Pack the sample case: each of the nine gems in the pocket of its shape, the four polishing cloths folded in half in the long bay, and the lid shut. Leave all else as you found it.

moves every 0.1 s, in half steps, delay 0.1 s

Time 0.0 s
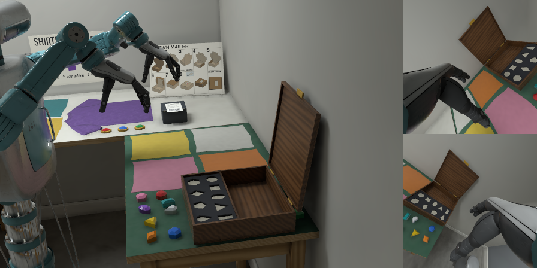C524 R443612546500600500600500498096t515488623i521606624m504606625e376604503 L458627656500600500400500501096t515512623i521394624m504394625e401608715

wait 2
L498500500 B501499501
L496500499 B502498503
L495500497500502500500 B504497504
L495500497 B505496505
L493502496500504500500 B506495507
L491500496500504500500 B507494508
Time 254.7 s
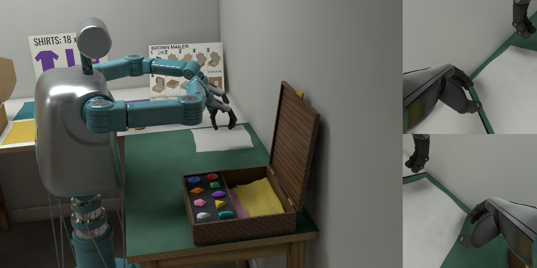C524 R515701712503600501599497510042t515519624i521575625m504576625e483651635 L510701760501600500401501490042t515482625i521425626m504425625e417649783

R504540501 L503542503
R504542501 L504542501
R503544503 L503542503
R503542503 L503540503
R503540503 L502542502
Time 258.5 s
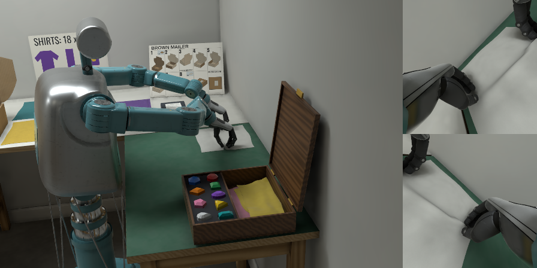C524 R516722713503600501599497510008t516538622i521559624m504564624e481662637 L511722761501600500401501490014t515467623i521439625m504437625e418660780

Rt501511496i499494498m500496499 Lt500499500i500499500
Lt501493498i500504499m500504499
Rt500507498 Lt501486495i500509497m500505498
Rt501508497i500494498m500498500 Lt502484495i500510497m500506498
Rt501509497i500493498m500498500 Lt501489496i500508498
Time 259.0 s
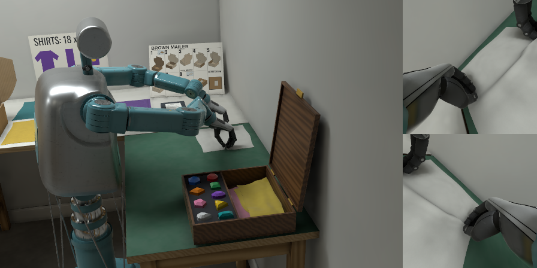C524 R516722713503600501599497510000t516543621i520557623m504559623e480662637 L511723761501600500401501490000t516456620i521445623m504441623e418661780

Rm500498500
Ri500492498m500498500 Lt499511504i500497502m500499502
Lt499505503i500498501
Rt500507498i500493498 Lt499509504i500497502
Rt501510496i499491497m500498499 Lt500503501i500497501
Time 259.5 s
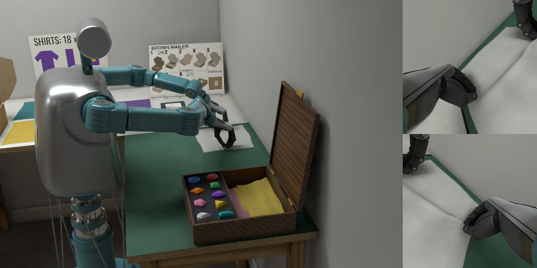C524 R516722713503600501599497510000t516544622i521556624m504557623e480662637 L511722761501600500401501490004t515462624i521443625m504442625e418660780

Rt501511496 Lt501495499i500503500m500501500
Lt501487496i499507498m500504499
Lt501486495i499508497m500504498
Ri500490497m500498500 Lt501487495i499509496m500505498
Rt501511495i500490496 Lt500506502i500499501m500499501
Rt501512495 Lt500504503i501501501m500501502
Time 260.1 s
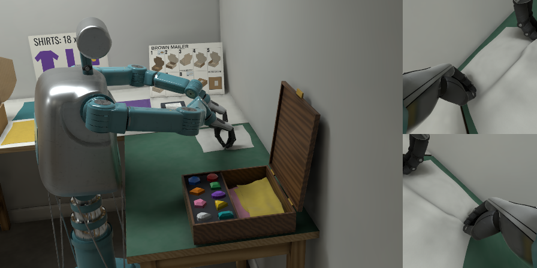C524 R516722713503600501599497510000t516544622i521556625m504556623e480662637 L511722761501600500401501490000t515455622i521446624m504446623e418660780

Ri499490496m500498499 Lt500503503m500501502
Rm500498499 Lt500499501i500503501m500503501
Lt500496500i500504500m500505500
Lt500495500i500505500m500505500
Li500506499m500506500
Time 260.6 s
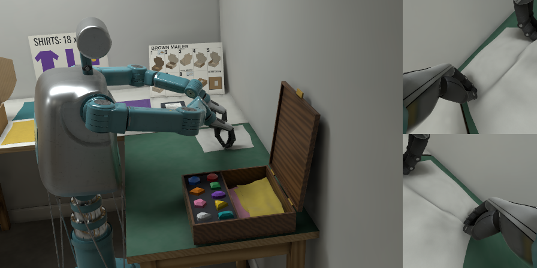C524 R516722713503600501599497510000t516544622i521556624m504556623e480662637 L511722761501600500401501490000t515458625i521448626m504449626e418660780

Lt501495498m500502499
Lt502486495i498512495m500506497
Lt503477491i498516493m500508496
Lt503475491i498516493
Lm501507497
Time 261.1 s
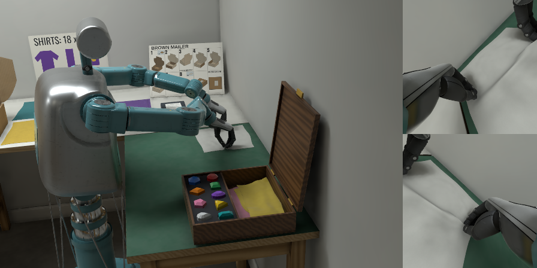C524 R516722713503600501599497510000t516544622i521556624m504556623e480662637 L511722760501600500401501490000t513458625i519452625m503453625e419660780

hold
hold
L500498502
L500492502
L502484500t504483494i500509496m500502498e502486502
L502482500t503491497i500504499m500500499
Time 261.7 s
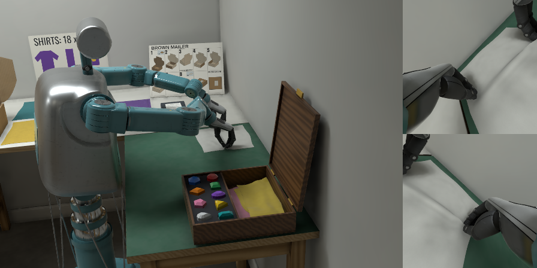C524 R516722713503600501599497510000t516544622i521556624m504556623e481662637 L511721761500600500401500490000t513457625i520452625m504453625e418660780

L504488501t502506500i501494501m500491501
Lt502499499i500499500m500498500
Lt501503499i500495500m500494500
Lt501499499i500496500m500499500
L502500500t502505499i500490501m500493500
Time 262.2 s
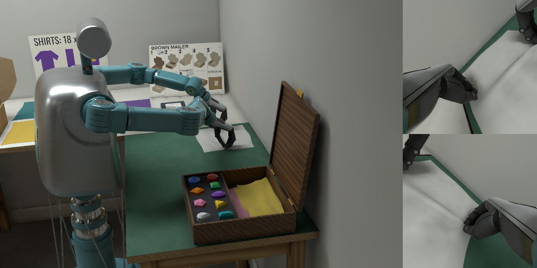C524 R516722713503600501599497510000t516544622i521556624m504556623e480662637 L512719761501600500401501490000t513461625i521451625m504447625e419658780

Lt502500500i500496500m500499500
L504502501500500498500t501505500i501490501m500495500
Lt500501500i500497500m500499500
Lt500507500i500492500m500493500
L502500498t500501500i500499499m500499500
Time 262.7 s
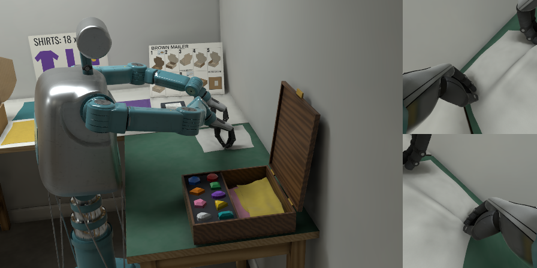C524 R516722713503600501599497510000t516544622i521556624m504556623e480662637 L512719761502600500401502490007t515464625i521442626m504442625e419658780

Lt500506500i500494499m500494500
Lt500501500i500499500m500499500
L502500500t500507500i500493500m500493500
Lt500511500i500489500m500489500
L502504500t500514500i500486500m500486500
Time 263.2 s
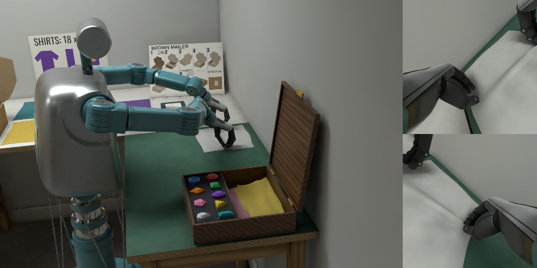C524 R516722713503600501599497510000t516544622i521556624m504556623e480662637 L512719761501600500401502490017t515469625i521437626m504437625e419658780

L500508500t500511500
L500512500
L500514500
L500514500
L500510502
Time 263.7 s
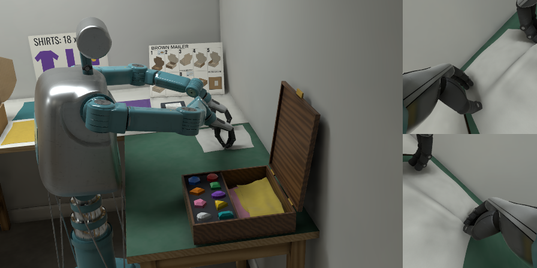C524 R516722713503600501599497510000t516544622i521556624m504556623e480662637 L513721761501600500401501490045t515483625i521423625m504423625e419659779

hold
hold
L502504500t500498500i500502500m500502500
hold
Lt500496500i500501500m501500500
L500504502500500498500t501490498i500504499m500502499
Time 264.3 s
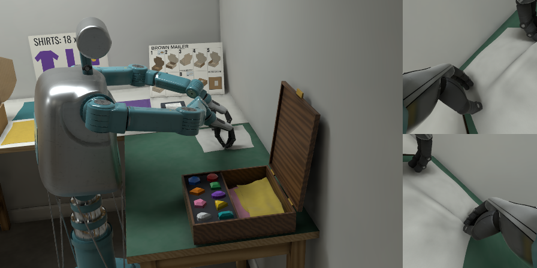C524 R516722713503600501599497510000t516544622i521556624m504555623e480662637 L513722761501600500401501490044t515484625i521425625m504424625e420660779

Lt501483497i500508499m500504499
Lt502480496i500510498m500505499
Lm500504499
Lt500495500m500504500
Lt499501501i500501500
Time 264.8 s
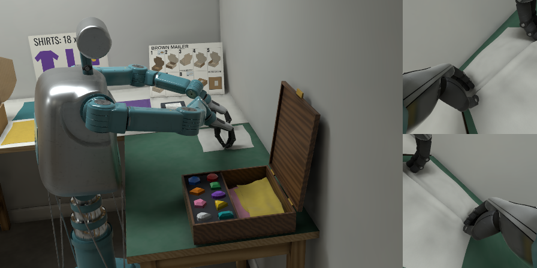C524 R516722713503600501599497510000t516544622i521556624m504555623e480662637 L513722761502600501401502490018t517465621i521435624m504429624e419660779

Lt499504502i500498501m500501501
Lt499510502i500496502
Lt499510503m500501501
Lt499505502i500499501m500502501
Lt500500501m501500500
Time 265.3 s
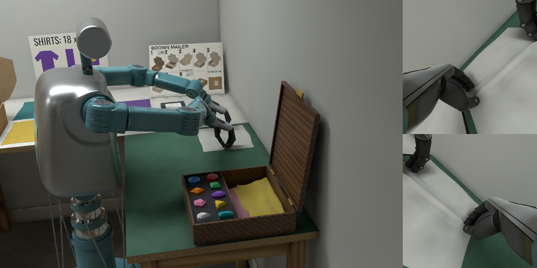C524 R516722713503600501599497510000t516544622i521556624m504555623e480662637 L513722761502600501401502490025t515472624i521431625m504431625e419660779

Lt500493499i500505499m500502499
Lt500492498i500506499m500503499
hold
Lt501491498i500505499m500503500
Lt501495499
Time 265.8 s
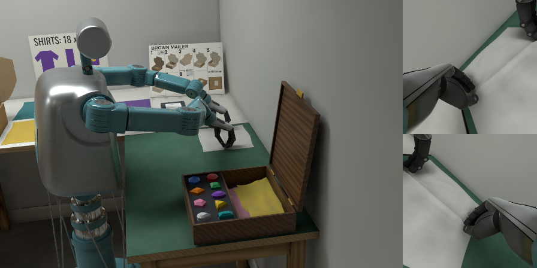C524 R516722713503600501599497510000t516544622i521556624m504555623e480662637 L513722761502600501401502490014t515465623i521437625m504434625e419660779

Lt501495499i500504499m500502500
Lt500493498i500505499m500504499
Lt500492497i500506498m500505498
Lt501491496i499507498m500506498
Lt501493497
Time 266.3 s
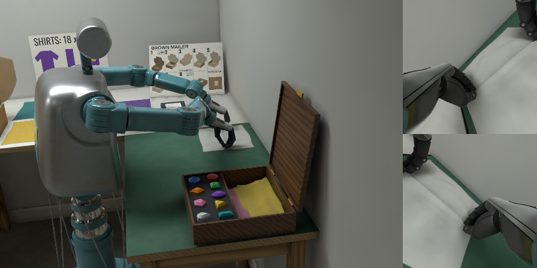C524 R516722713503600501599497510000t516544622i521556624m504555623e480662637 L513723761502600501401502490000t516455620i521444623m504439623e419660779

Li500505499
Lt501494498m500502500
Li500506498
Lt501493498m500502500
Li499506498
Lt501493498i499507498m500502500
hold
Lt501492497i500508497
Lm500502500
Li500509497
Lt502492497
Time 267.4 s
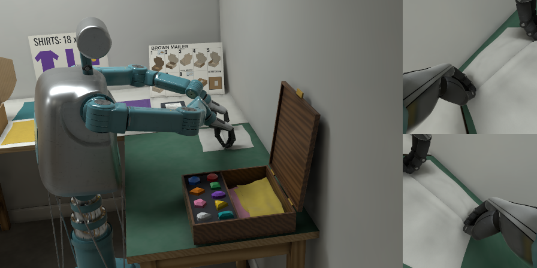C524 R516722713503600501599497510000t516544622i521556624m504555623e480662637 L513722761502600501401502490000t515453621i521445624m504445623e419660779

hold
R500498500 L500498500t502491497
R500494500500502500500 L500494500m500502499
R502490500 L500488500500502500500i499509496
R500484502500502500500 L498482500500502498500t502490496i499510496
R500478500500502498500 L498476500500502498500
R500472500 L497472497499502496500
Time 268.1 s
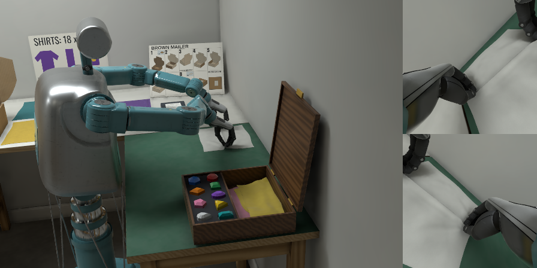C524 R516720713503600501600497509000t516544622i521556624m504555623e481661638 L513720761503600501400503491000t515452621i521445624m504446623e419659780

R500466500499502496500 L496468499t500504503i500502501m500501502
R498462500 L496464499501500496500
R498458500501500496500 L498458500501500496500i500503501m500502502
R501458496501498496500 L497456497501500496500t500502500i500504499m500499500e493476511
R498458498501498496500 L497460497501498496500t501492497i499507497m500502499e491476510
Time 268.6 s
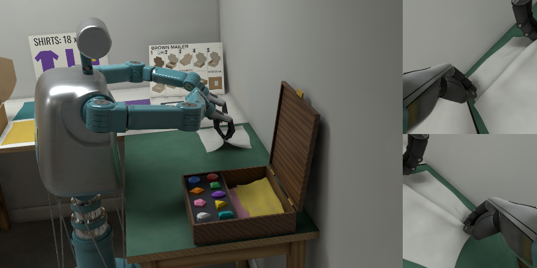C524 R516711713506600501599494508000t516544622i521556624m504555623e482657637 L512711761506600501401506491000t515456624i521445626m504447625e417656783

R498474500 L498474500t502484494i499511495m500505497
R500490500500500498500 Lt502487495i499509496m500504498
L500500500t501496499i500503499m500501500
Lt501500500i500502500m501500501
Li500502500
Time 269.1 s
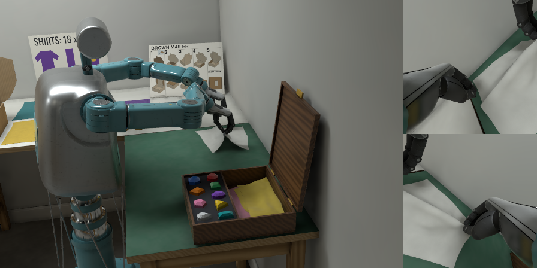C524 R516706712508600501599492509000t516544622i521556624m504555623e483654636 L512706760508600501401508491000t514455623i521446625m504448625e416653784

L500500500i500502499
L500502500t500499499m500500499
R500504500 L500504498500500502500t500503500i500499500m500498500
R500506500 L500508498t500507500i500496500m500495500
R500508500 L502510498500500502500t500510500i500493500m500493500
R500508500 L502510498499498504500i500495500m500495500
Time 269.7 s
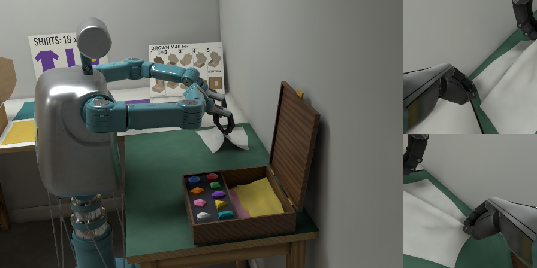C524 R516706712508600501599492509000t516544622i521556624m504555623e482655636 L511707760507600501401507491001t515460624i522444625m505445625e416653784

R500508500 L500508498t501508500i499494500m500494500
R502506500 L500508498500500502500t501505501
R502506500 L500508498500500502500t500506501i500495500m500494500
R500506500 L500510498499500504500i500495500m500495500
R500508500 L500510498t500505500i500494500m500494500
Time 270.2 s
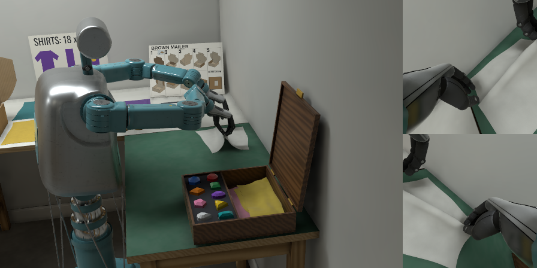C524 R516708712508600501599492509000t516544622i521556624m504555623e482656636 L512709760505600500401505490017t515470624i521437625m505437625e417654783

R500508500 L502510498500500502500t500504500i500496500
R500508500 L502508498500500502500t500506500i500495500m500495500
R500508500 L500508498499500504500
R500506500 L500508498t500506500i500495500m500495500
R500504500 L500514498500498502500i500496500
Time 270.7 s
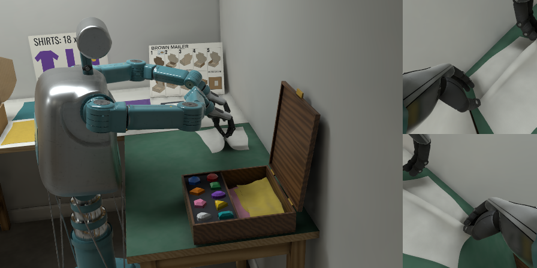C524 R516710712508600501599492509000t516544622i521556624m504555623e482657636 L512711759502600500401502490032t515477624i521430625m504430625e419655781

L500522500
L500528500
L500530502
R500500500 L500528500
L500524500
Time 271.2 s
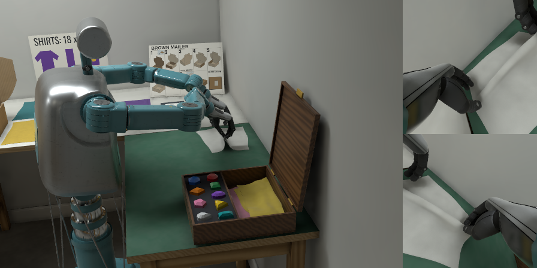C524 R516711712508600501599492509000t516544622i521556624m504555623e482657636 L512717759501600500401501489039t515480624i521426625m504426625e419658780

L500520500
L500516500
L500512500
L500508500
L500506500
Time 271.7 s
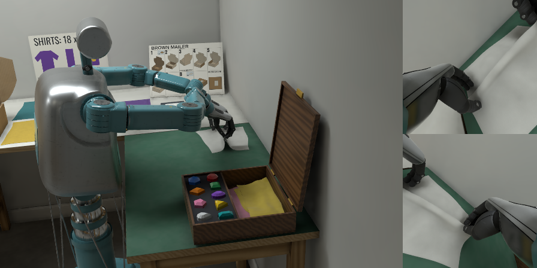C524 R516711712508600501599492509000t516544622i521556624m504555623e482657636 L512722759501600500401501489039t515480624i521426625m504426625e419660779

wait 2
Lt501497500i500501500
Lt501493499i500504500m500501500
Lt501489498i500506499m500503499
Lt501487498i500506499
Lt501484497i500509498m500505499
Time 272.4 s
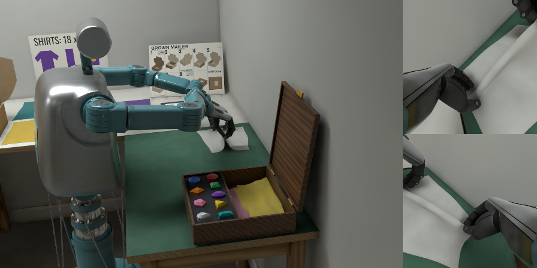C524 R516711712508600501599492509000t516544622i521556624m504555623e482657636 L512722759501600500401501489031t515475624i521430625m504428624e419660779

Lt501486496i500508498m500505499
Lt501484495i499511497m500507499
L500500500t501491497m500506499
Lt501493498i500506499m500506499
Lt500497500m500504500
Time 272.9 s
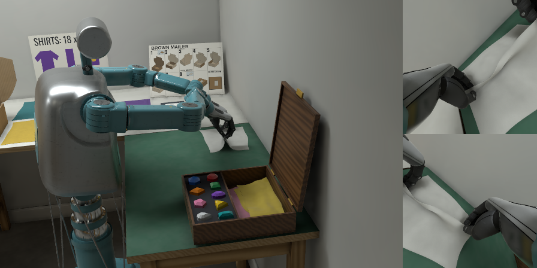C524 R516711712508600501599492509000t516544622i521556624m504555623e482657636 L512722759501600500401501489003t516456619i520442622m505436623e419660779

Lt501494499i500506499m500504500
Lm500503500
Lt501492497i499508498m500504499
Lt500493498m500504500
Lt501489495i500511496m500504499
Lt501488495i500511496m500504499
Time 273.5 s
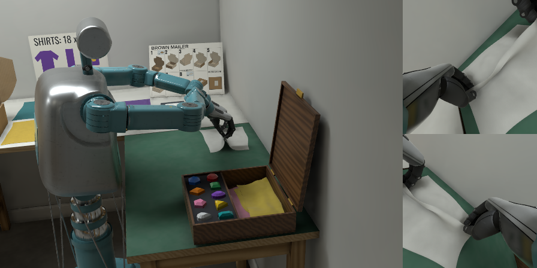C524 R516711712508600501599492509000t516544622i521556624m504555623e482657636 L512722759501600500401501489000t517456620i520442624m505441623e419660779

Lt501487495i500512496m500504499
Li499513496
Lt501486494m500504499
Lt501485494i499515495m500504499
Lt501484493m500504498
Lm500504498
Lt501484493i499516494
Lm500504499
hold
Li500517493
Lt501483492m500505498
L500502500
L500500500
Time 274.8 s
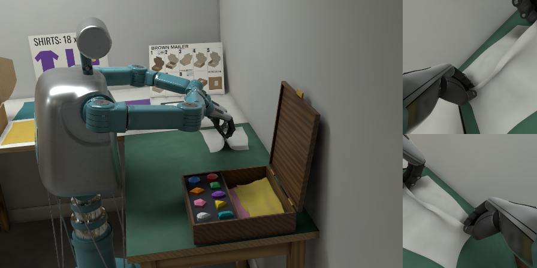C524 R516711712508600501599492509000t516544622i521556624m504555623e482657636 L512722759501600500401501489000t518455621i521441625m504446623e419660779

L498494500
R500498500 L498488502500502498500
L500482502501502496500
R500496500500500502500 L502476500501500494500
L500474500501500496500
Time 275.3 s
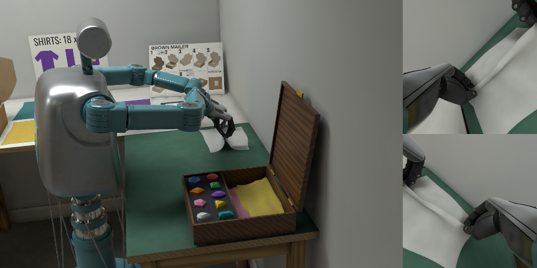C524 R516710712508600501599492509000t516544622i521556624m504555623e482657636 L512719759503600500401503490000t518455621i522441625m504447623e418660780

R500496500 L500476502501502496500e494482509
R500496500 L500476502501502496500
R500492500 L498474500501500496500
R500488500 L498474500499500496500
R500482500498498498500 L498474500499500496500
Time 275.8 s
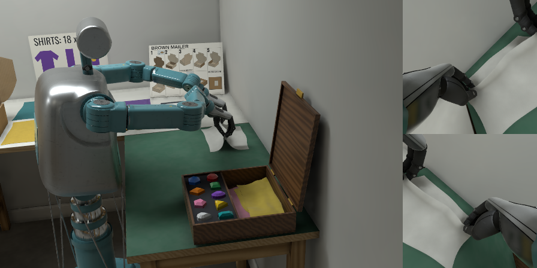C524 R516708712507600501599492509000t516544622i521556624m504555623e482656636 L512712759507600501401507490000t518455621i522441625m504447623e417656783

R500476498499498496500 L498472500501500496500
R498472498 L498470498501500496500
R498470498501500496500 L498468500501498496500
R498468500501500494500 L496468499501498496500
R500468498501498494500 L497468497501500494500
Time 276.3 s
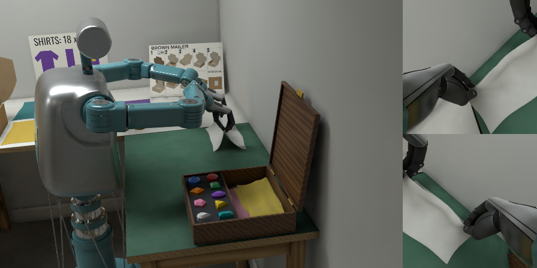C524 R516702712511599501599489510000t516544622i521556624m504555623e483653635 L511705759511599501401511489000t518455621i522441625m504447623e415654784

R499468496501498494500 L497468495499500494500
R500466490499498494500e506476491 L496466491499498494500
R501464486499498494500 L497464487501496494500
R502462482501496494500 L496462481502496492500
R503460478502496492500 L496460474502496492500e502482500
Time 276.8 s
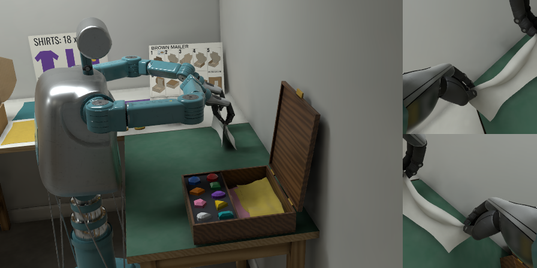C524 R516693710516599502598484512000t516544622i521556624m504555623e484648632 L511696757516599502402516488000t518455621i522441625m504447623e413651786

R503458476502494492500 L494458474502494492500e502480500
R503458476500494492500 L496458474502494492500e502482498
R504460474500496492500 L496460472500496492500
R505462470502496492500 L497464469500496492500
R507470463501496494500 L499470461501496494500
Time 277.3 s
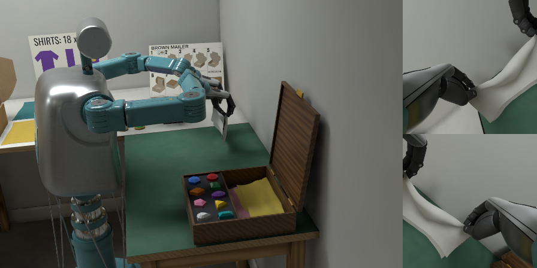C524 R517682703524597504596476516000t516544622i521556624m504555623e486643625 L509685750524597504404524484000t518455621i522441625m504447623e414647786

R509474453501496494500 L503474451501496494500
R511480445501496494500 L505478444501496494500
R512484439501496494500e500488430 L506482438501496494500
R513486435501498494500 L509484434501498494500
R513486433501498494500 L509486432501498494500
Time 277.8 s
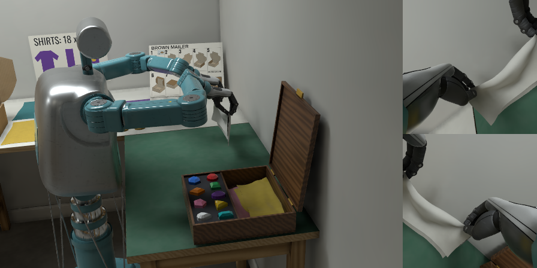C524 R520676688530595506593470519000t516544622i521556624m504555623e486640606 L511679734529595506407530480000t518455621i522441625m504447623e422645779

R513486435501498494500 L509488432501498494500e538490460
R513486435501498494500 L509486434502496492500
R513486435501498494500 L507486434
R513486435499496494500 L507486434501498494500i498518493
R513486435499496494500e475494431 L509486434501498494500
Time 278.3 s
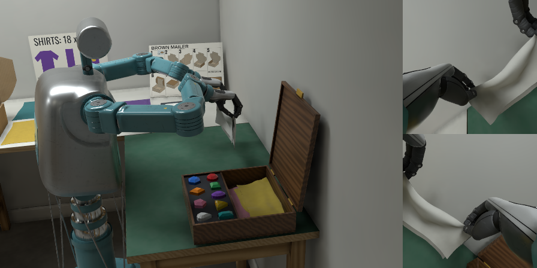C524 R523672672534594508591465521000t516544622i521556624m504555623e483641591 L513675719534594508409534479000t518455621i522441625m504447623e429644770

R513486435501498494500 L509486434502496492500
R512486437501498496500 L507486436e529488447
R511488443501498496500 L505488442501498494500
R508490457501498496500 L506490456
R506494473 L504496472501498496500
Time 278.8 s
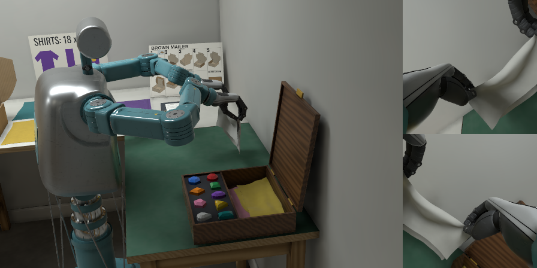C524 R526669656538592510589460523000t515544622i521556624m504555623e476640575 L515672702539592510411540477000t517455622i520441625m504447623e437642757

R503496486500500498500 L503496486
hold
R500500498
hold
hold
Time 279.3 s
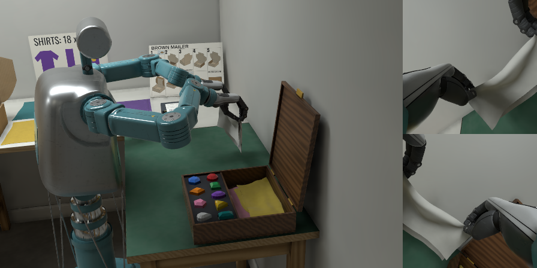C524 R527668654540591510588459523000t515544622i521556624m504555623e473640571 L515671700540591510412541476000t517455621i520441625m504447623e439642754

hold
B500498500
B499491498
B498479495
B496467493
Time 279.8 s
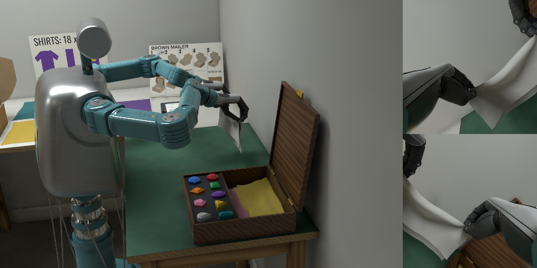C524 R528668651540591510589459523000t515544622i521556624m504555623e473640569 L516671698540591510412541477000t517455621i520441625m504447623e439642752

B495456491
B494448489
B493442488
B492438487
B492436487
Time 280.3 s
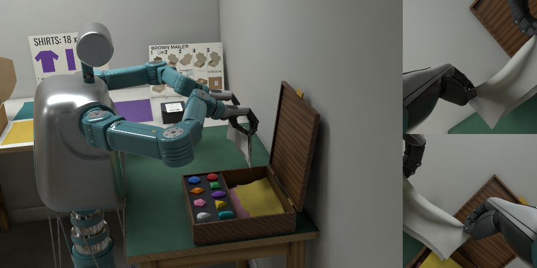C524 R534668614540591508589459518000t515544622i521556624m504555623e476640534 L524671661540591508411541481000t517455622i520441625m504447623e450642718

B492438487
B493442487
B494448489
B495457491
B496467493
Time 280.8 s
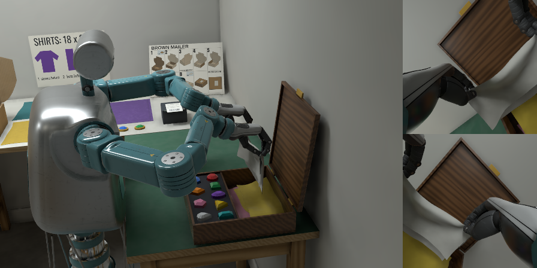C524 R539668579540591507590459515000t515544622i521556624m504555623e477640504 L531671626540591507410541484000t517455622i520441625m504447623e459642690

B497478495
B499490498
R499500504
hold
hold
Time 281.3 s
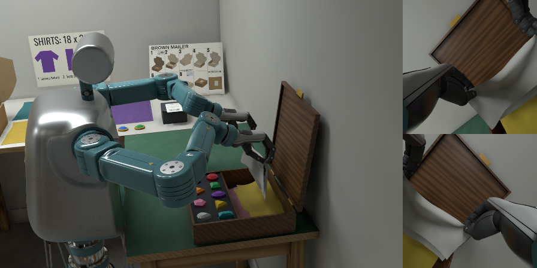C524 R539668570540591506590459514000t515544622i521556624m504555623e477640493 L532671617540591506410541485000t517455622i520441625m504447623e461642678

hold
hold
hold
hold
hold
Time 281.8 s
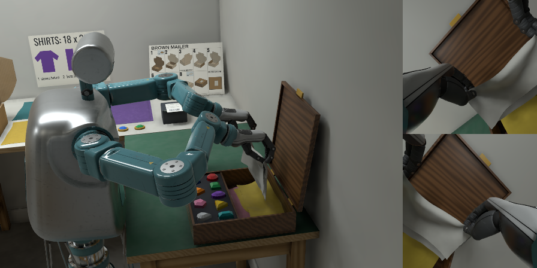C524 R539668570540591506590459514000t515544622i521556624m504555623e477640493 L532671617540591506410541485000t517455622i520441625m504447623e461642678

hold
hold
hold
hold
hold
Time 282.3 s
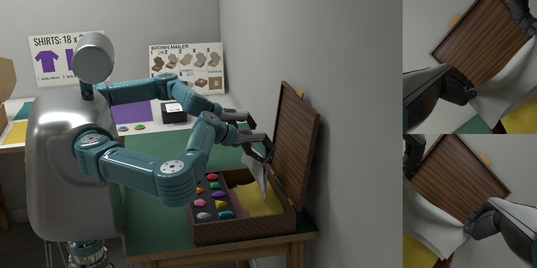C524 R539668570540591506590459514000t515544622i521556624m504555623e477640493 L532671617540591506410541485000t517455622i520441625m504447623e461642678

hold
hold
R504502501 L504502499
R510506500500500498500 L510506500500500498500
R518514500501500496500 L518512500501500496500
R527520498501500494500 L527518500501500494500
